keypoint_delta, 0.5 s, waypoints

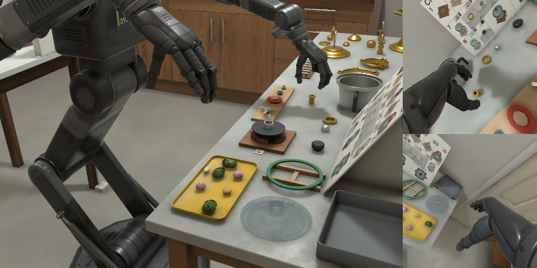R -43 264 695, 0 100 0, 90 0 -44, 96, tips 15 -12 123, 21 106 124, 4 106 125, -13 107 122, -28 104 102. L 343 502 1334, 0 100 0, -76 0 65, 62, tips 15 -8 125, 23 -86 125, 6 -85 125, -10 -41 66, -22 -39 60. Base. Camera 584, -1 46 89, 100 3 0

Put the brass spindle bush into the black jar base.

R500500500501500500501500500 L511515516497500503503500496t500501500i500500500m500500500r500500499l500500500 B500500500
